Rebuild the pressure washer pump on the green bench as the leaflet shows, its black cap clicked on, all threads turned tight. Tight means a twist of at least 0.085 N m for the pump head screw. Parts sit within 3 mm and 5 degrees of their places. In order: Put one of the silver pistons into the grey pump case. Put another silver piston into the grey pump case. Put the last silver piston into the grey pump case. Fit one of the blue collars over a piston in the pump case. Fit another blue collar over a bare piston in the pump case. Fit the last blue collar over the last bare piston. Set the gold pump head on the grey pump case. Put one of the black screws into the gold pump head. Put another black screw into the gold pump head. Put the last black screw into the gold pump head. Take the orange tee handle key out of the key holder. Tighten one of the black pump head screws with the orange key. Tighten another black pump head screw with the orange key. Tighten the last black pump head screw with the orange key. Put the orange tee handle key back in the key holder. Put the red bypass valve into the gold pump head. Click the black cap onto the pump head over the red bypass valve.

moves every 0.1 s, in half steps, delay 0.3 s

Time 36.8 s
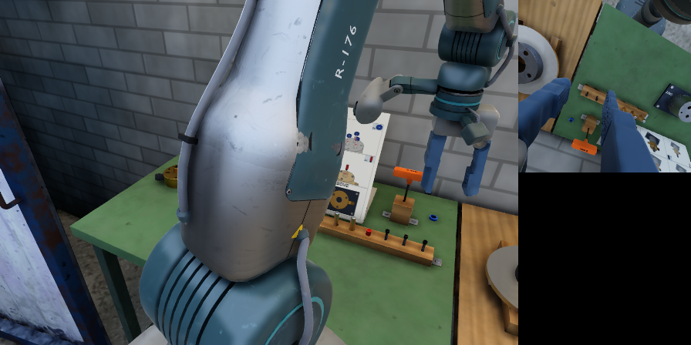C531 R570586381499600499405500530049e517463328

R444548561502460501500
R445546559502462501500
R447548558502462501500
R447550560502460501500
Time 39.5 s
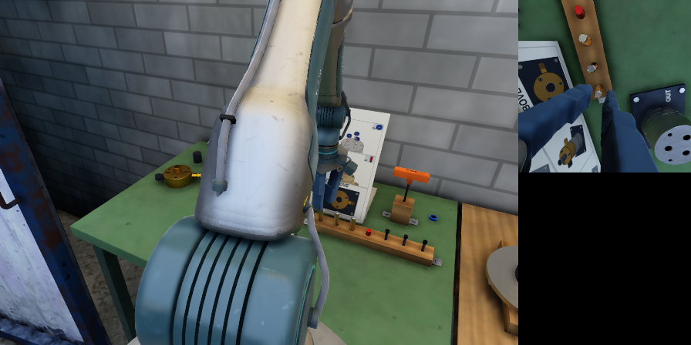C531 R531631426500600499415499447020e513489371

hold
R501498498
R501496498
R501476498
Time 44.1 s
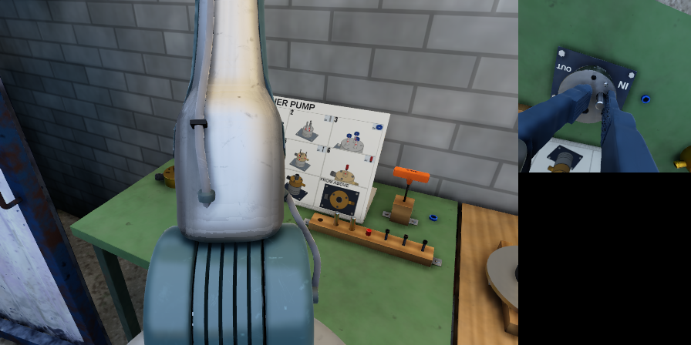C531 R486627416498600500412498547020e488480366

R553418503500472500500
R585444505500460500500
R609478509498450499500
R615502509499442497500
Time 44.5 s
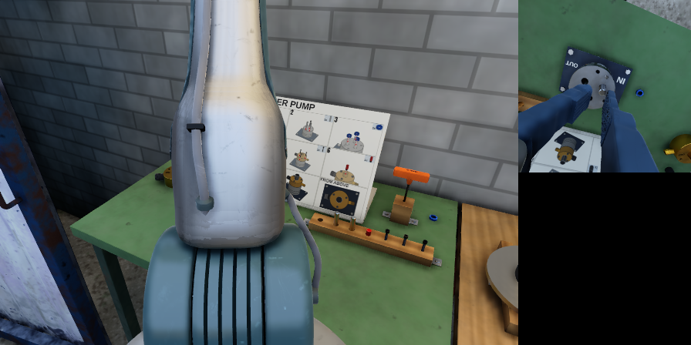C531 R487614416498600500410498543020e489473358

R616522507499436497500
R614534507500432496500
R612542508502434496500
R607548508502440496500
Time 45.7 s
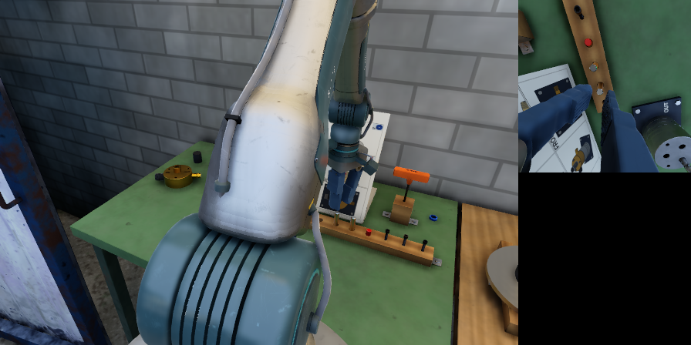C531 R541627421499600499415499448020e518487367

hold
hold
hold
R497514497
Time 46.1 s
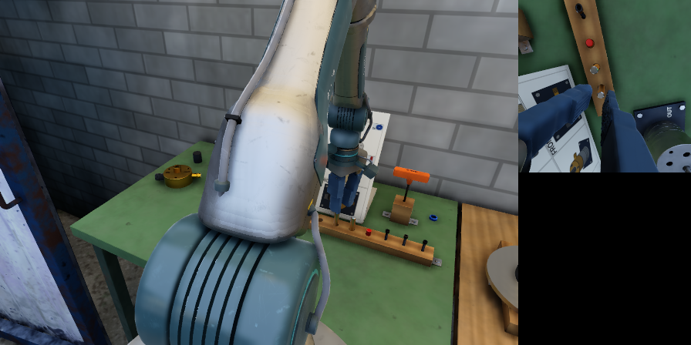C531 R542629421500600499415500447020e519488368

R496530498
R496540498
R500536500500500500480
R501522498
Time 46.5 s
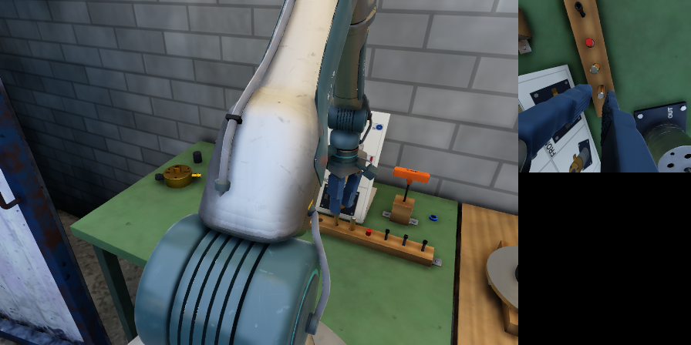C531 R541631421500600499415499447020e519488369

hold
hold
R499494497
R498476499
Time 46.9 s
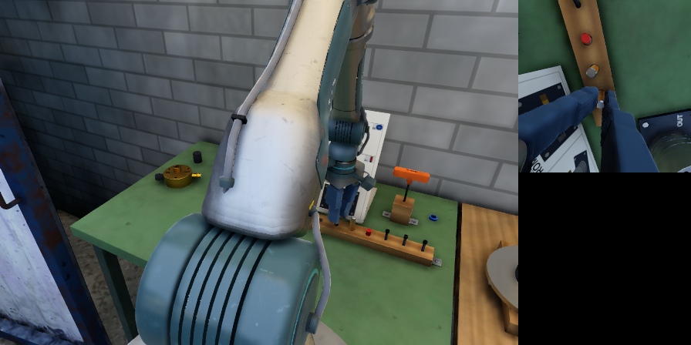C531 R541637421500600499415499447011e520493372

R496452498
R487424499500508500500
R471410497500520500500
R439416496500538500500
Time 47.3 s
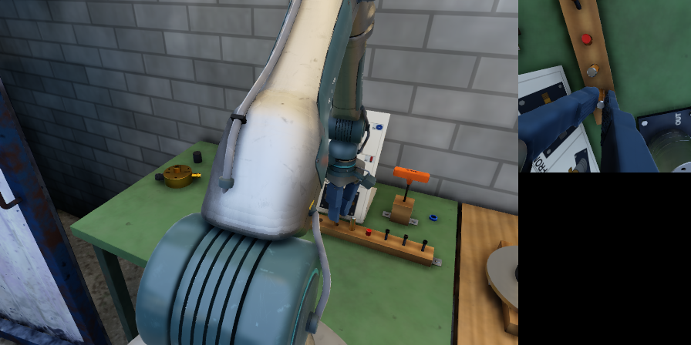C531 R541635421500600499415499447010e520492372

R410436497500554500500
R397458498500566500500
R399472499499570502500
R399482497501572503500
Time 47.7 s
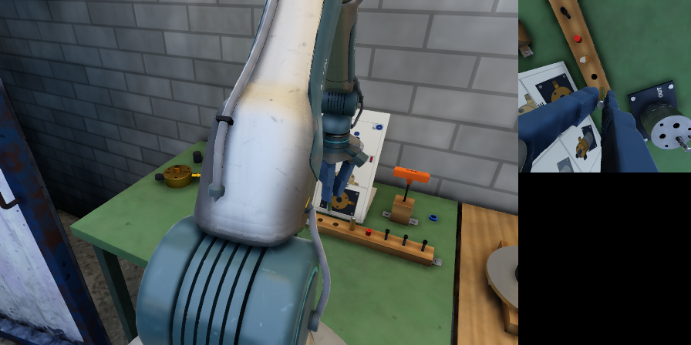C531 R533619421500600500407500463010e514482364

R398486496501570503500
R393494496501566503500
R396504495501556503500
R422518495499540502500
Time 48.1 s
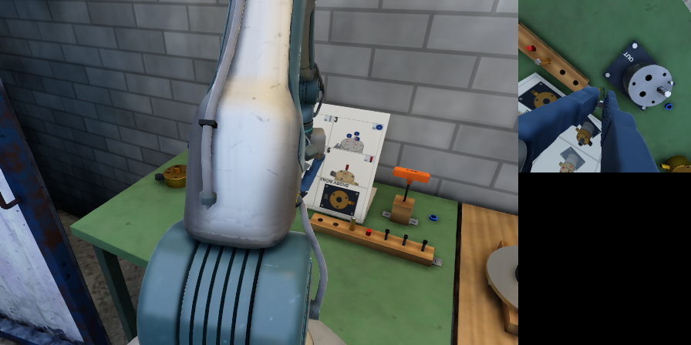C531 R513614421500600499401500512010e502476361

R454524496499522502500
R483518499501510503500
R494508498
hold
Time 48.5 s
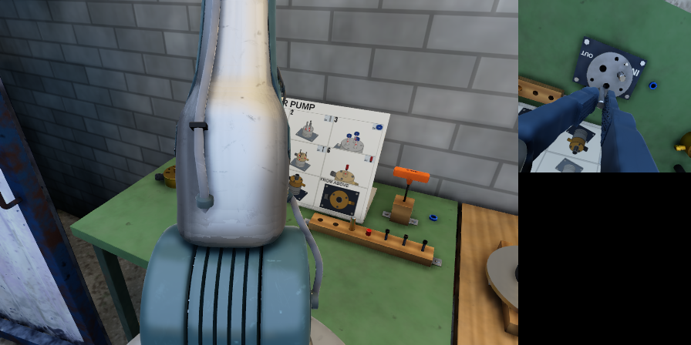C531 R494616420500600499410501545010e492476361

hold
hold
R503502499502500501500
R503508497503500503500
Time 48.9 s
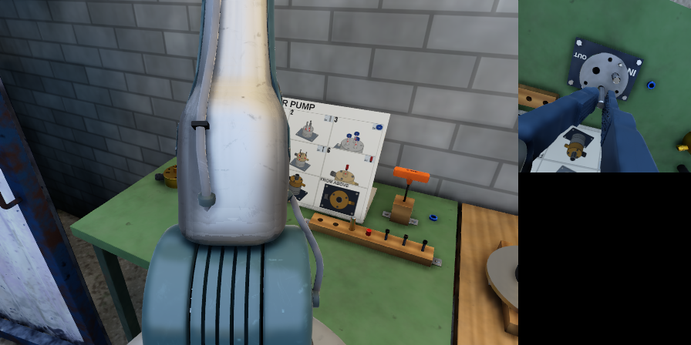C531 R493618420499600500412499547010e491477363

R503518497
R502526496
R501532498
R501538498
R501542498
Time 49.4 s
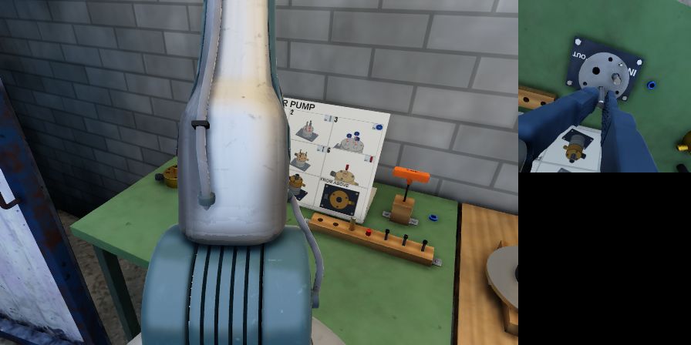C531 R493620420497600501412497547010e492478364

R501538498
R499526497
hold
R500514496
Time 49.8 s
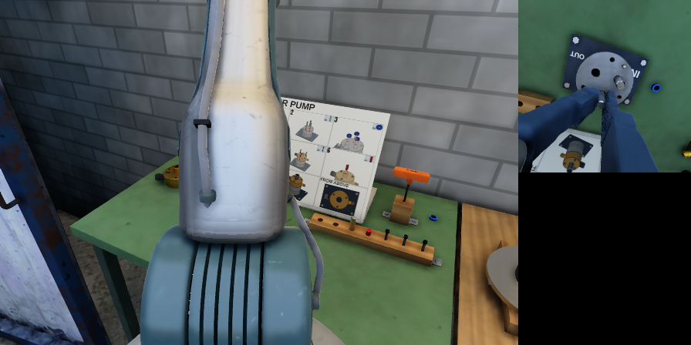C531 R493625421498600501412498547010e492481367

hold
hold
R500506496
R500500496500500500510
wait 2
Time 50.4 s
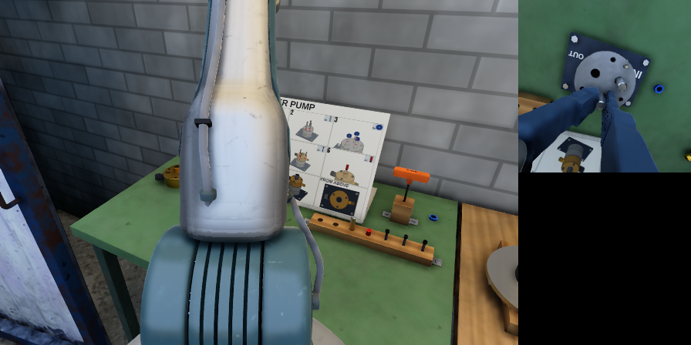C531 R493627421498600501412498547010e492482369

hold
R502492496
R499474497
R501450498
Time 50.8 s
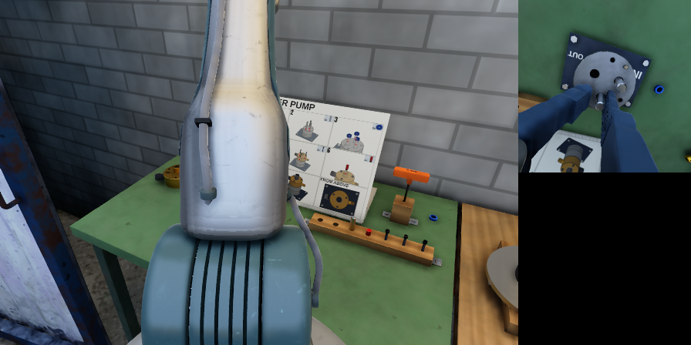C531 R493627421498600501412498547020e492482368

R507422499
R520408498
R554418496
R589444494
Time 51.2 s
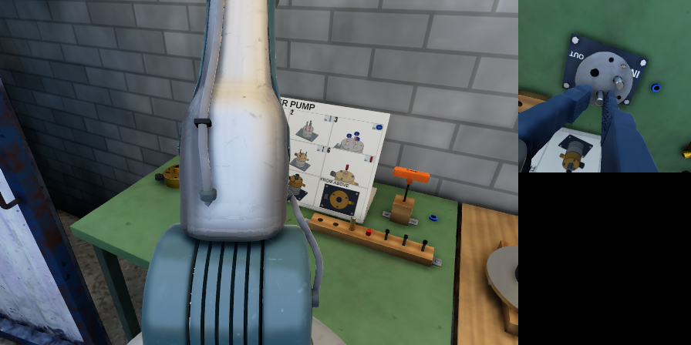C531 R493623421498600501412498547020e492479366

R613478493
R619504496498500499500
R618522493
R616532492499500497500
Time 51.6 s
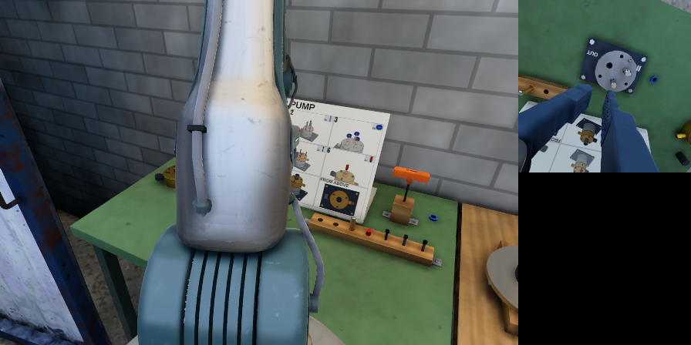C531 R503608420498600501412498547020e496472356

R613540493
R609546494500500496500
R602554495
R587560495
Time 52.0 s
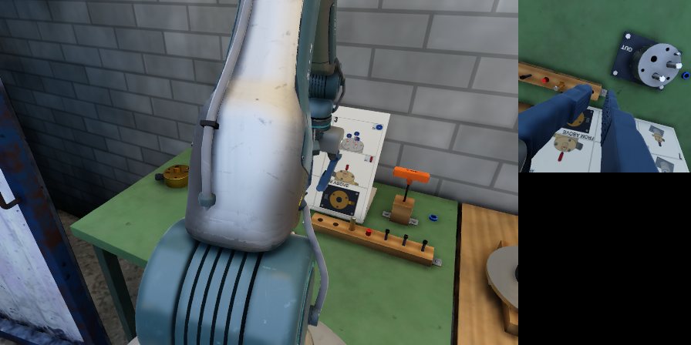C531 R526611419497600500412498547020e508475358

R558558496
R529546497
R510526498
R503510499
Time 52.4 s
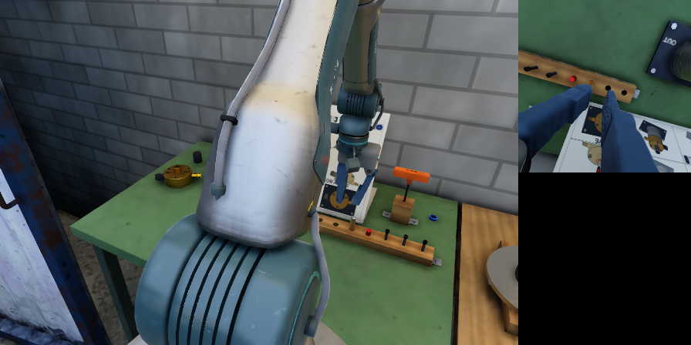C531 R546622419498600500412499547020e520484363

hold
hold
hold
hold
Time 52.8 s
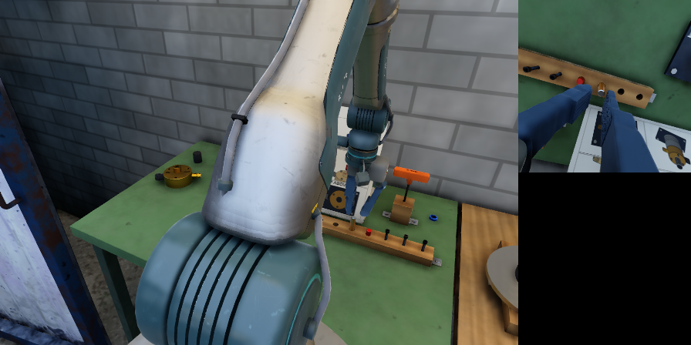C531 R551628418499600500412499547020e524488366

R498498499
R496498498
hold
R498498499
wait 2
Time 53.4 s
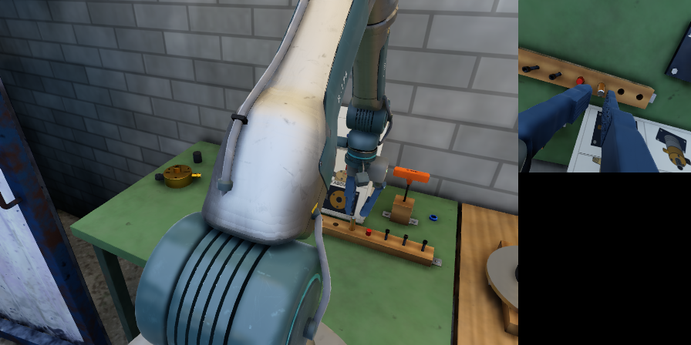C531 R550629418499600500412499547020e524488366

hold
R497514497
R497532497
R500542496
R501536498
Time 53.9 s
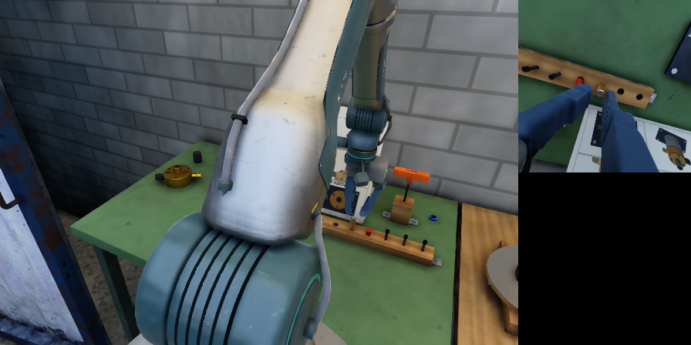C531 R550629419499600500412499547020e524488366

R502520496500500500500
R499506497
hold
R499498497500500500480
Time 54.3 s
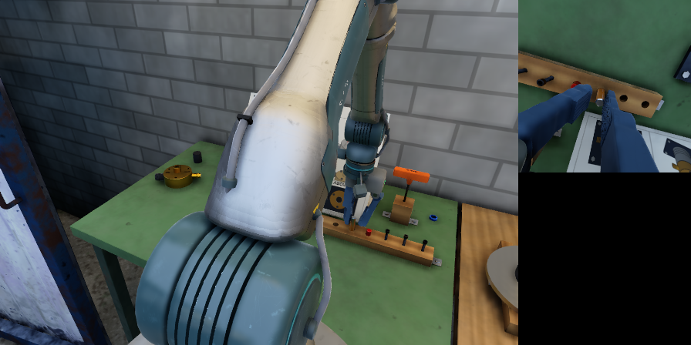C531 R550637418499600500412499547020e526493369

hold
hold
hold
R498494499
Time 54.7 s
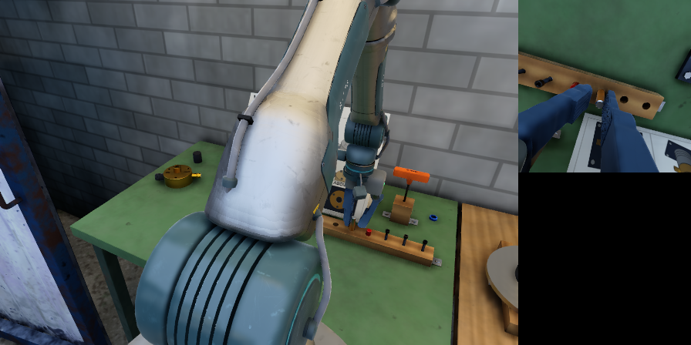C531 R551637418499600500412499547018e526493370

R498478499
R496456498
R491430496
R478416495
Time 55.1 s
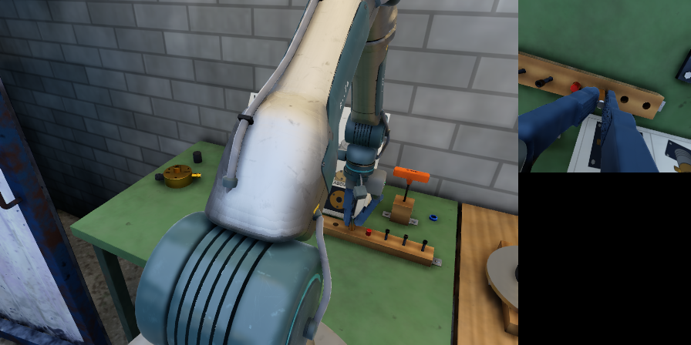C531 R551637418499600500412499547010e526493370

R448420494
R420436490
R399456488
R393468486
